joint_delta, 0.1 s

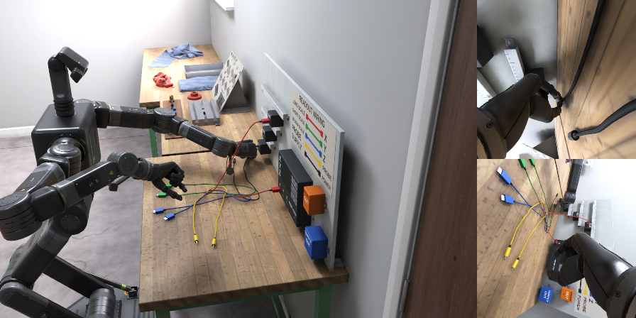R joints 80 103 -66 140 85 -41 -41, 375 -322 192, 67 -24 -70, 34 94 0, 19, tips 15 23 124, 15 71 126, 7 44 74, -10 41 66, -21 39 59. L joints 76 16 -90 58 12 -76 37, 695 238 17, 17 78 -61, -99 13 -11, 0, tips 8 -36 123, 22 -54 126, 6 -45 63, -10 -42 57, -22 -42 51. Torso joints 291. Base. Camera 374 -1554 908, 13 89 -44, 99 -16 -3

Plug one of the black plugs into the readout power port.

R500500500500500500500499t500501500m500500499r500500500l500500500 L499500500500500500500503t503503501i495497499m500501501r500501501l500501501 B500500500
